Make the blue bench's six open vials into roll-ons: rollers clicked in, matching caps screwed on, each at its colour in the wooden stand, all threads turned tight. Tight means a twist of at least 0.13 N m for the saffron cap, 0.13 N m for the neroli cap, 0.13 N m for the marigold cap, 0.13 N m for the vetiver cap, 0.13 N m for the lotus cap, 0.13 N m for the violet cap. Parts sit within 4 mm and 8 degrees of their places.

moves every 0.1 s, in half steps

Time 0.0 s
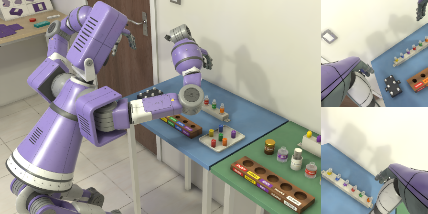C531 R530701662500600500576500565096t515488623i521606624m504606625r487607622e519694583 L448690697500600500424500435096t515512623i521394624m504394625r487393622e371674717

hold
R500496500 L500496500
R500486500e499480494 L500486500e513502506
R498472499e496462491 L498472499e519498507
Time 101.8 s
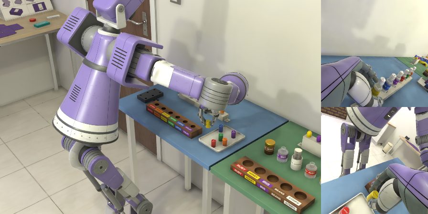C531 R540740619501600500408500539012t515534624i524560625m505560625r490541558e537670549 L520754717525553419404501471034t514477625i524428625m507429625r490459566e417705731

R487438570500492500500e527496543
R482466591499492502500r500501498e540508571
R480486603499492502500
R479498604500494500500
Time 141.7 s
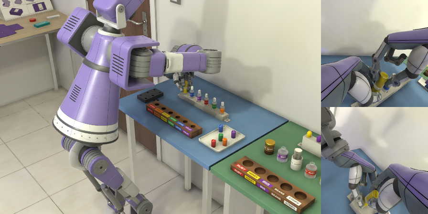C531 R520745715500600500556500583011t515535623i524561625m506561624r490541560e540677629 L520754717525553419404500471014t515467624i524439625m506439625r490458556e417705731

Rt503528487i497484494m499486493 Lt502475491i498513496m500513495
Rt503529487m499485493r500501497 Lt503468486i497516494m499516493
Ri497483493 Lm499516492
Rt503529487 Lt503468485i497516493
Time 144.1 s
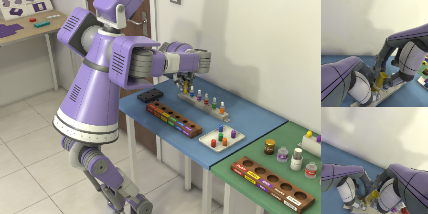C531 R520745716500600500594500535010t511535623i524559625m505561625r489543555e531681641 L520754716524553419404500472012t513465624i524439625m507438626r490457555e418705731

Lt506472488m498518491
R501500498500494500500t513527488i497485494m501487494 Lt502486495i499508497m498509496
R500500500500486500500t513524490i497486495m501488495 Lt499500500i499500500m499500500
R500498500500470500500t512523491i497487495m501489495 Lt500501500i500499500m501499500
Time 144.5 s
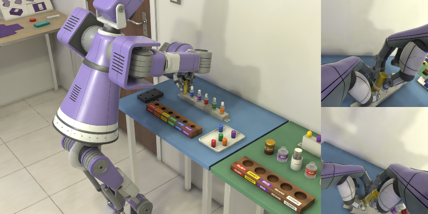C531 R520745716500600500592500540010t513535623i524560625m506560625r489543555e532681640 L520754716524553419404500472014t513466624i524439625m506437626r490457555e418705731

R500496500500454500500t510522492 Lt500501500i500498500m501499500
R498484499500456500500t505521491m500492496e530476470 L498494506t501501500i500498500m501498500
R498468499500468500500t501520492m500494497e523468478 L494486521t500502500i500496500m500497500
R491450495500472503500t498519493m500496498 L492482529t501510500i500491500m500492499r500502504
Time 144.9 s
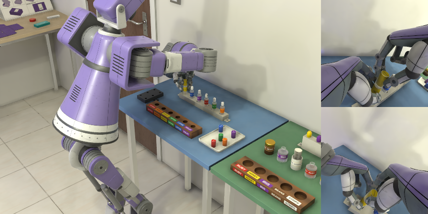C531 R520741715501600500577499564010t521535624i524563626m506557624r489543555e537677635 L519753718524553419404500471019t513469624i524436625m507434626r490457555e417705732

R480438486499468502500t497519493 L492482529t501510500m500494499r500501505
R461450466500460500500 L495488519t501507500i500495500r500501506
R440474443500450500500t498519493e530478454 Lt501502500r500501506
R441496421499444502500e533486434 L499498502m499500500r500501505
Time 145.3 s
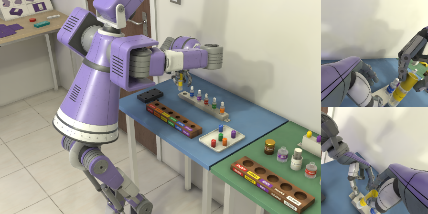C531 R512732709501600500556499583011t518535624i524562626m506559624r489543555e542671628 L518750723524553419404500471035t514478624i524429625m507428625r490459562e417703733

R459500407499438502500e538484412 Lr500501504
R486500398499436502500e538482387
R505504393499436502500t499518493i497485495e533474374
R508500393499438502500e523466371
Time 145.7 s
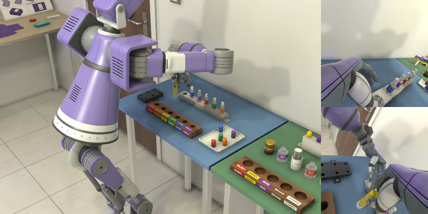C531 R508732689501600500515500599011t517535624i524562626m506559624r489543555e550667606 L518750723524553419404500471034t515478624i524429625m506428625r490460566e416703733

R499502393499442502500e511466382
R481502410499450502500e503474412
R463508428499458502500e499486448
R458514453499468502500e499496476
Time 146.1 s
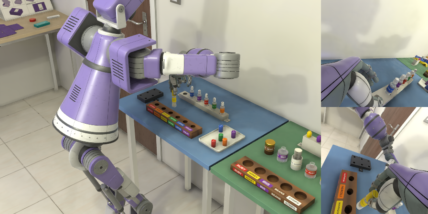C531 R504732670500600500479500598011t515534624i524561626m506560624r489543555e551662588 L518750722524553419404500471034t515478624i524429625m506428625r490460566e416703733

R472522474500478500500
R486520489500486500500
hold
hold
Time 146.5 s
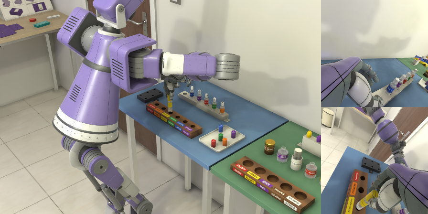C531 R500736667500600501468500595011t515534624i524561626m506560624r489543555e551663587 L518750723524553419404500471034t515478624i524429625m506428625r490460566e416703733

hold
hold
R503504503
R503510505
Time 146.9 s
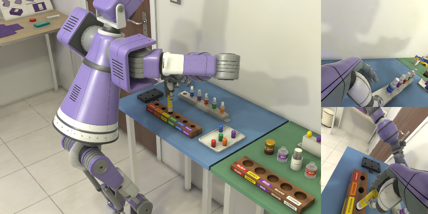C531 R500736667500600500468500595011t515534624i524561626m506560624r489543555e551663587 L518750722524553419404500471034t515478624i524429625m506428625r490460566e416703733

R502512504
R502512501
R501512498t500518494m500494498
R498512499
